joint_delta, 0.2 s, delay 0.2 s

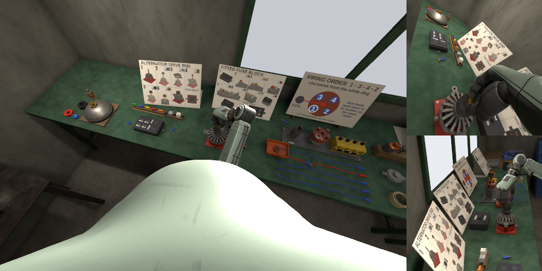R joints 24 12 105 30 -92 -47, 587 -99 174, 2 1 -100, 86 51 2, 14, tips 20 35 149, 31 67 150, 9 70 150, -14 52 67. Torso joints 715. Camera 97 -1 918, 50 -1 -87, -2 -100 0

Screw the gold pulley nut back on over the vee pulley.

R500498495500506497486t500515496i499495498m499493497r500500500
